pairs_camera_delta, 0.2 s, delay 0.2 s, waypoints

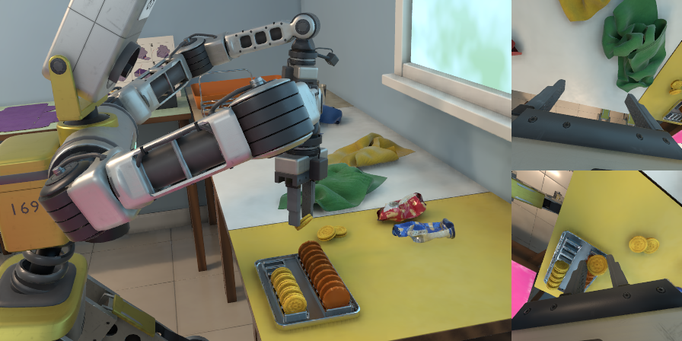R 84 83 983, 0 97 26, 58 -21 79, 36. L 104 -142 1315, -6 94 32, 21 33 -92, 110. Base. Camera 514, -7 -93 -35

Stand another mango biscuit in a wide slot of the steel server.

R: position x=-19 y=+11 z=-27 rotation rx=-17.1 ry=+25.4 rz=-7.6 grip=-4 | L: position x=+0 y=+1 z=+0 rotation rx=+0.0 ry=+0.1 rz=-0.2 | base forward=+0 left=+0 turn_left=+0.0
